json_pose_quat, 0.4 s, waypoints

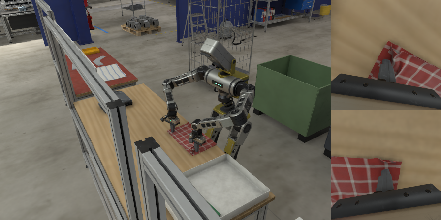R 414 -150 814, 0 0 -100, 20 -98 0, 0. L 417 141 815, 1 0 -100, 21 -98 0, 0. Base. Camera 1315 1222 1977, -45 -73 -51, -83 55 -6
{"right": {"position": [0.414, -0.150, 0.814], "rotation": [0.001, 0.995, 0.102, 0.001], "gripper": 0.000}, "left": {"position": [0.417, 0.141, 0.815], "rotation": [0.000, 0.995, 0.104, 0.003], "gripper": 0.000}, "base": [0.000, 0.000, 0.000]}

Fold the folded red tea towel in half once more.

{"right": {"position": [0.414, -0.150, 0.809], "rotation": [0.001, 0.995, 0.100, 0.001]}, "left": {"position": [0.416, 0.142, 0.813], "rotation": [0.000, 0.995, 0.104, -0.001]}}
